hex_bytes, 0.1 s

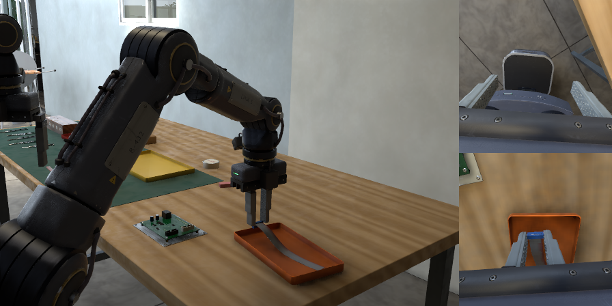R 63 397 970, 0 100 0, 84 0 55, 24. L -401 245 872, 0 100 0, 100 0 -1, 110. Camera 449, 0 26 97, 100 -1 0

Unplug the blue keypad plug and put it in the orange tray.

7F9803802800800800FFF800800800800800800000
